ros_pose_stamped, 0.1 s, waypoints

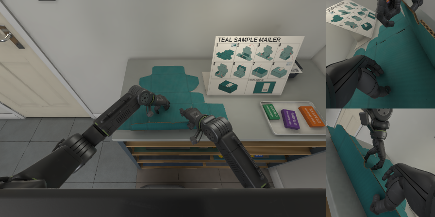R 428 -102 61, 21 13 -97, 84 49 24, 25, tips 14 13 90, 13 66 91, 5 37 62, -9 33 55, -18 33 50. L 514 5 14, 1 0 -100, -48 88 0, 33, tips 14 -16 104, 17 -61 104, 4 -64 105, -10 -63 102, -23 -65 92. Base. Head 0 57. Camera 117 -1 647, 54 0 -84, 0 -100 0
right_pose: {position: {x: 0.4278, y: -0.1020, z: 0.0610}, orientation: {x: 0.495, y: 0.860, z: 0.107, w: 0.059}}
right_gripper: {position: 0.0255}
right_thumb: {thumb_x: 0.0140, thumb_y: 0.0133, thumb_z: 0.0899}
right_index: {index_x: 0.0131, index_y: 0.0659, index_z: 0.0914}
right_middle: {middle_x: 0.0053, middle_y: 0.0368, middle_z: 0.0623}
right_ring: {ring_x: -0.0086, ring_y: 0.0335, ring_z: 0.0551}
right_little: {little_x: -0.0183, little_y: 0.0330, little_z: 0.0504}
left_pose: {position: {x: 0.5136, y: 0.0051, z: 0.0145}, orientation: {x: -0.249, y: 0.968, z: 0.000, w: 0.003}}
left_gripper: {position: 0.0333}
left_thumb: {thumb_x: 0.0136, thumb_y: -0.0164, thumb_z: 0.1039}
left_index: {index_x: 0.0170, index_y: -0.0610, index_z: 0.1045}
left_middle: {middle_x: 0.0035, middle_y: -0.0635, middle_z: 0.1048}
left_ring: {ring_x: -0.0104, ring_y: -0.0632, ring_z: 0.1022}
left_little: {little_x: -0.0227, little_y: -0.0655, little_z: 0.0920}
base: {forward: 0.0000, left: 0.0000, turn_left: 0.000}
head: {pan: -0.001, tilt: 1.000}

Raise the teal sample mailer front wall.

right_pose: {position: {x: 0.4728, y: -0.1021, z: 0.0460}, orientation: {x: 0.495, y: 0.861, z: 0.097, w: 0.055}}
right_gripper: {position: 0.0243}
right_thumb: {thumb_x: 0.0135, thumb_y: 0.0155, thumb_z: 0.0890}
right_index: {index_x: 0.0130, index_y: 0.0660, index_z: 0.0913}
right_middle: {middle_x: 0.0055, middle_y: 0.0365, middle_z: 0.0627}
right_ring: {ring_x: -0.0087, ring_y: 0.0345, ring_z: 0.0557}
right_little: {little_x: -0.0181, little_y: 0.0330, little_z: 0.0503}
left_pose: {position: {x: 0.5117, y: 0.0050, z: 0.0035}, orientation: {x: -0.256, y: 0.967, z: -0.002, w: 0.003}}
left_gripper: {position: 0.0138}
left_thumb: {thumb_x: 0.0182, thumb_y: -0.0270, thumb_z: 0.1025}
left_index: {index_x: 0.0180, index_y: -0.0596, index_z: 0.1054}
left_middle: {middle_x: 0.0035, middle_y: -0.0644, middle_z: 0.1052}
left_ring: {ring_x: -0.0104, ring_y: -0.0634, ring_z: 0.1022}
left_little: {little_x: -0.0227, little_y: -0.0654, little_z: 0.0920}
base: {forward: 0.0000, left: -0.0001, turn_left: 0.000}
head: {pan: 0.010, tilt: 0.997}
